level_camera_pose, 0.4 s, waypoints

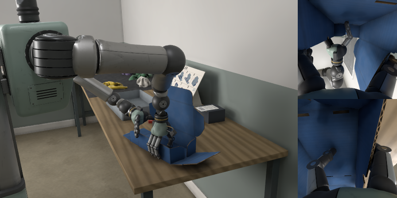R 32 585 1126, -1 100 0, -79 -1 -62, 58, tips 0 -39 145, 23 37 147, 0 37 147, -23 37 146. L -1 511 1237, 63 21 -75, 77 -1 64, 126, tips 0 102 126, 23 -97 132, 0 -93 134, -23 -97 133. Base. Camera 1425, -1 29 96, 100 5 0
R508646532499600500421499438058t500500500i500500500m500500500r500500500 L500628559563521425577499564126t500500500i500500500m500500500r500500500 B500500500

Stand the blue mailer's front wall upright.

R509650531496600496422494438064t500490501i500495499m500497499r500497500 L501628559561521424578500563126t500481516i500503502m500501500r500500501
